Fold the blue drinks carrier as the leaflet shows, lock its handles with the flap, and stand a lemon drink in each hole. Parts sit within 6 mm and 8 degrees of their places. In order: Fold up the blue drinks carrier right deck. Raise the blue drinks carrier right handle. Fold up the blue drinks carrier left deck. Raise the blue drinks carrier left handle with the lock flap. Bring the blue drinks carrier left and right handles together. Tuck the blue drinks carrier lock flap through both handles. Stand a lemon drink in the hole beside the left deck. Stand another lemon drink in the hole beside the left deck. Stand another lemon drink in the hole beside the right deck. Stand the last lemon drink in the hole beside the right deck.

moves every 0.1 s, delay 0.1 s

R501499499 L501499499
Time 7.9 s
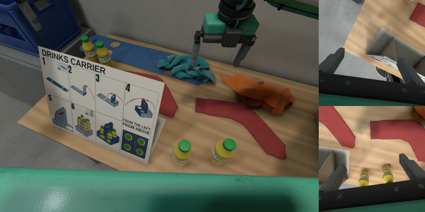C557 R539579336500600500600500497110e628538308 L397564360501600500600499497110e353523278

R501497499 L501497499
R501492499e499493501 L501491499e501492502
R501484499e500485501 L501483498e501484502
R501477498e499479501 L501477498e501478502
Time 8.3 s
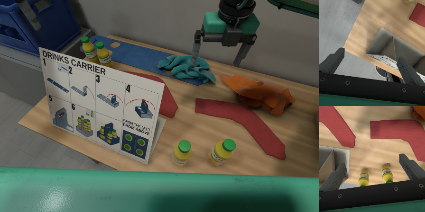C557 R539578336500600500600500497110e628539308 L397564360501600500600499497110e354524278

R501473498e499477501 L501473498e502476502
R501472499e499477501 L501471499e502476503
R500475499e499478501 L501474499e502476503
R500478499e499478501 L501477499e502477502
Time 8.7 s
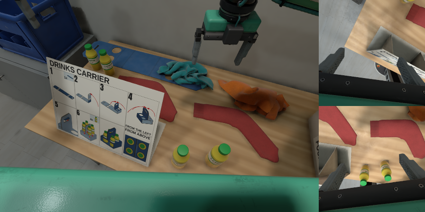C557 R540577336500600500600500497110e628538308 L397562360501600500600499497110e354524278

R501479499e499479500 L501478499e501478502
R501478499e500480500 L500478499e501479502
R501479499e500481501 L500479498e501479502
R501479499e499480501 L501478498e501479502
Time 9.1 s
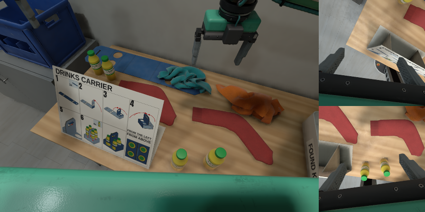C557 R539577336500600500600500497110e628538308 L397562360501600500600499497110e354524278

R501479498e500480501 L501479499e501479503
R501483498e500481501 L501483499e501479502
R501490499e500488501 L501489499e501485502
hold
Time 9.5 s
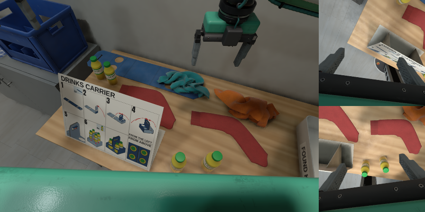C557 R539578336500600500600500497110e628538308 L397564360501600500600499497110e354524278

L501499499
hold
hold
hold
B501503498
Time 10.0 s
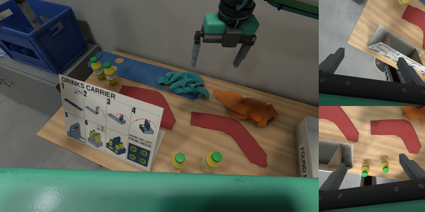C557 R539579336500600500600500497110e628538308 L397564360501600500600499497110e354523278

B505510493
B511522485
B518533477
B523542470
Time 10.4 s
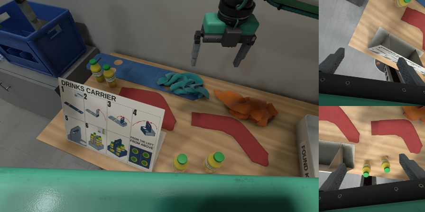C557 R539579336499600500600501497110e627538309 L397563360500600500600500497110e353523277

B527549465
B530555461
B531557459
B531557459
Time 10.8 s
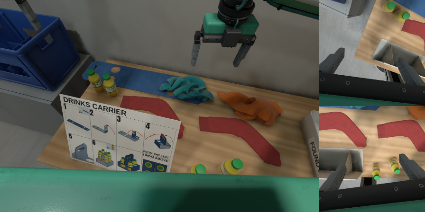C557 R539579336500600500600500497110e629538308 L397564360501600500600499497110e356523275

B529554462
B527549465
R502499498 B523541470
B517532477
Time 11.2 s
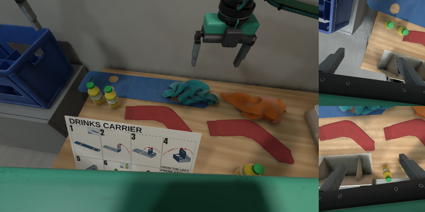C557 R540579336500600500600500497110e630538307 L398565360501600500600499497110e356523275

B511522485
hold
hold
hold
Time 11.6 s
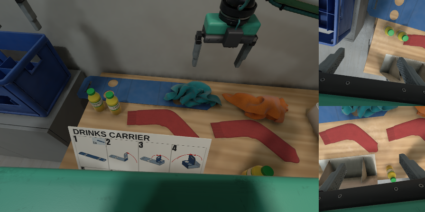C557 R540579335500600500600500497110e629538306 L398564359501600500600499497110e355523277

hold
hold
hold
hold
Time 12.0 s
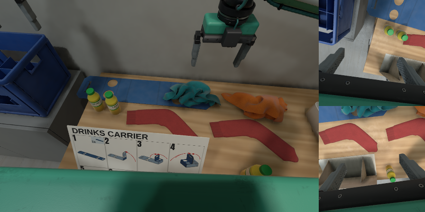C557 R539579336500600500600500497110e628538308 L397564360501600500600499497110e353523278

hold
hold
hold
hold
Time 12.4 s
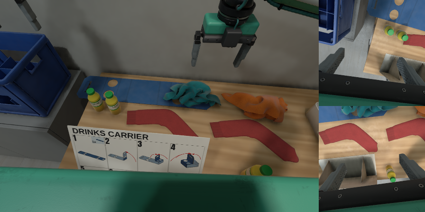C557 R539579336500600500600500497110e628538308 L397564360501600500600499497110e353523278

R502512507500501500460 L522516504503509497460
R503525515 L544532509506518493500
R504532520500501500500 L554540512507521492500e507509519
R504532521 L555540513508521491500e509508521
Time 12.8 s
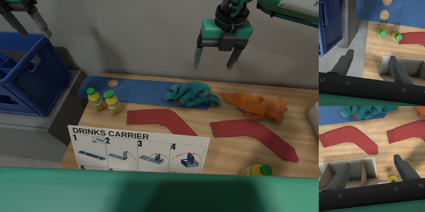C557 R540585340500600499600500496078e628541309 L409573363507600505598494481070e354525281

R504531519501501500500 L555539511508522491500e510510523
R503530518501501500500 L555538510508522491500e511512525
R503530518500502500500 L555539510508522491500e514514528
R503531519 L554539510508522491500e516517530
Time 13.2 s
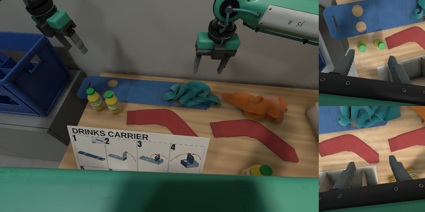C557 R541599349500600500600500495070e627547310 L431590368521597511586486451070e358529290

R503531520501501500500 L554539511508522490500e518519531
R503530520501501500500 L555539511508521490500e521521532
R503531519 L555539510508521491500e524524533
R503530518501501500500 L554538509508522491500e526528533
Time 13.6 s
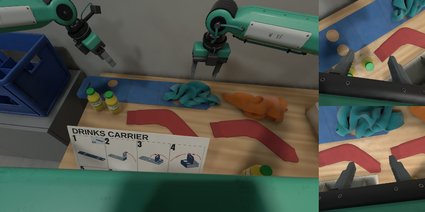C557 R542612357500600499600500493070e624553312 L453607373537592511564483425070e365536302

R503530519501502500500 L554538509508522491500e529532533
R503530519 L554539509508522491500e529537530
R503530519 L554539509508522491500
R503530519501501500500 L553539510508521491500
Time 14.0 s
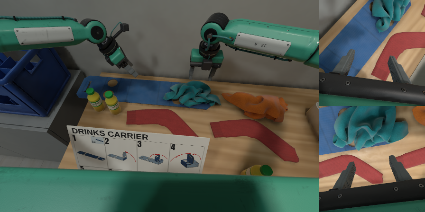C557 R543625366500600499600500491070e621560314 L476623377551586507535486407070e376548315

R502531518 L553539509508521491500e538546523
R503530519501502500500 L553539508508521491500e543546521
R503530519 L553538508508521491500e547550517
R503528518500501500500 L550536508508520491500e549548513
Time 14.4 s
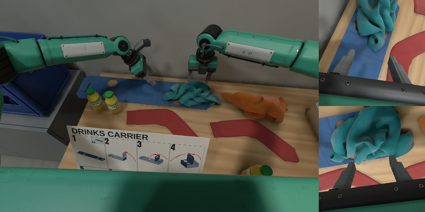C557 R544637373500600500599500490070e617566316 L495637381561579499508493401070e392567325

R502518510 L532523504505513494500e534531507
R500505503 L512508501e515514502
hold
hold
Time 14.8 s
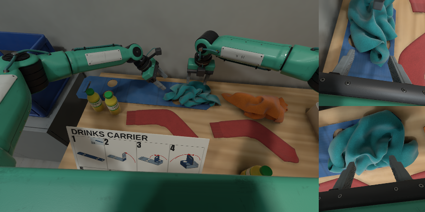C557 R544645378500600500599500489070e613570318 L508648383567574492488499401070e404580327

hold
hold
R499517501 L510515504501500500460
R498533501 L520530508501499500460
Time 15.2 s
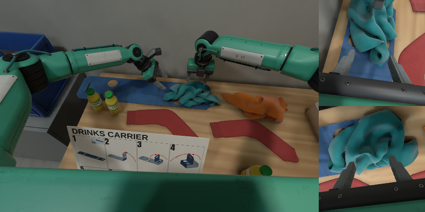C557 R544646378500600500599500489070e614570318 L508649383567574492489500401069e404580328

R498540501 L523537508500499500460
R499536501501499500500 L519532507500499500462e533520502
R499530500 L512527503
R499523499 L506521501
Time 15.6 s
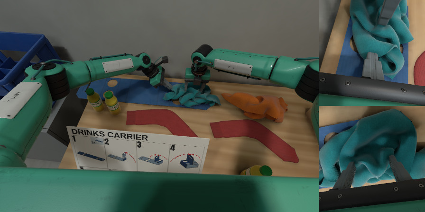C557 R543662379500600500599500490070e610578318 L517663387567574493490500401000e416589328

R499519499 L502519499
R499517499 L500517500
R500512499 L499513499
R501510499
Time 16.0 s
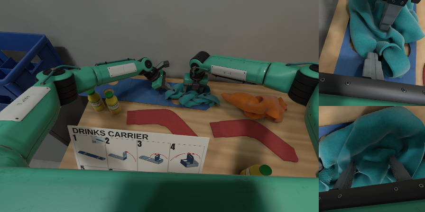C557 R543669380500600501599500490070e608582320 L518668389568573494490501401000e421594329

L500513498499500502500
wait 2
L500511498
L500510498
L500509498
hold
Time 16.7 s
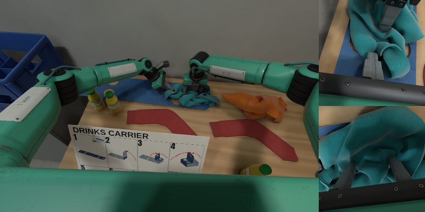C557 R543669381501600500599499490070e607582320 L518668389568573494490501401000e422595329

hold
R501508499500500502490
R501508499500500502490
R502508499500500501490
R499507498500500501490
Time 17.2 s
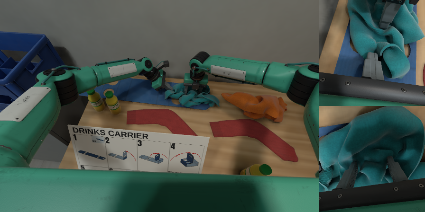C557 R544669381501600500599499489061e607582320 L518668389568574494490501400000e422594329

R499507499500500501490
R499507499500500502490
R499507498500500502490
R499507498500500502490
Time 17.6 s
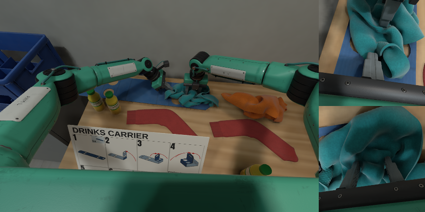C557 R544669381501600500599499489051e607582320 L518668389567574494490501400000e421594329

R498507499500500502490
R498507499500500502490
R498507498500500502490
R498507498500500501490
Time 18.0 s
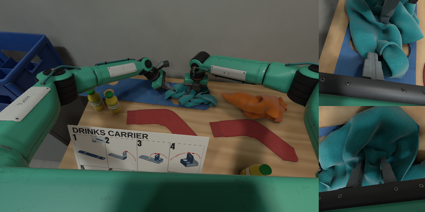C557 R544669381501600501599499489027e607582320 L518668389567574494490501400000e421594329

R498507498500500501490
R498507498500499501490
R499507498499499502490
R499507498499500502490
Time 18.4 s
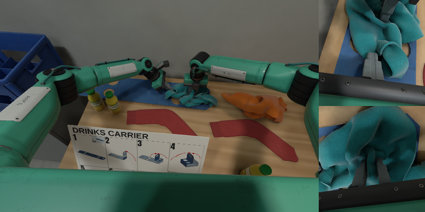C557 R544669381501600501599499490017e607582320 L518668389567574494490501401000e421594329

R500507498500500501492
R499507498500500500492
R500506498499500500493
R500506498499500501493
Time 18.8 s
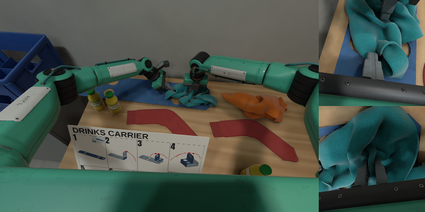C557 R543669381501600501599499490014e608582320 L518668389568574494490501401000e422594329

R500507498500500501493
hold
hold
hold
R500486498
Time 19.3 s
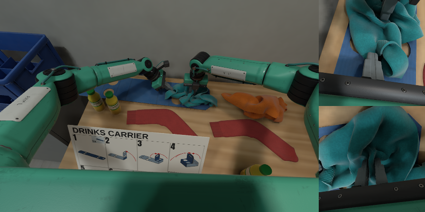C557 R543669381500600501600500490014e608583320 L518668389568574494490501401000e422594329

R500465498
R500451499500501501494
R500449498499501500494
R500451497499500500494
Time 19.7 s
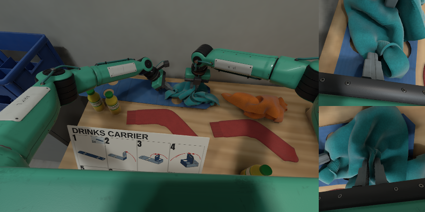C557 R543657380500600501599501490012e611577319 L518668388567574494490501401000e421594328

R500454495
R501458492e509476498
R502459490e508477498 L499509497
R503457489
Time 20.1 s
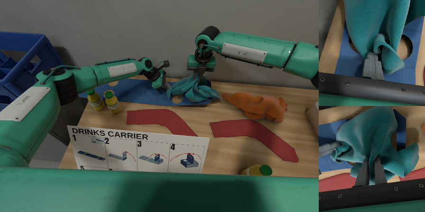C557 R543639377499600501599501490012e615567318 L519668388568573494490501401000e421594328

R504456487
R504455487
R504453487
R506450487499500499495
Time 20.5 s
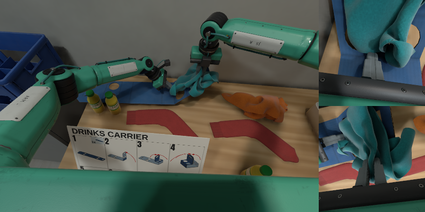C557 R543625372499600501599501490011e619560316 L520666388569572493490501401000e421594328

R505450488
R503468492
R502482498
hold
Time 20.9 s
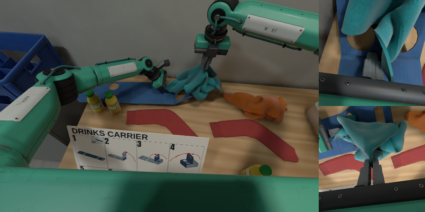C557 R544611368499600501599501490006e622554314 L520667388569572493490500401000e421594328

R502490501500500499490
hold
hold
hold
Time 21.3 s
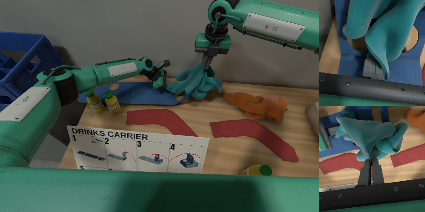C557 R545610368498600499600501490005e622554314 L520667388569572493490500401000e421594328

hold
hold
hold
hold
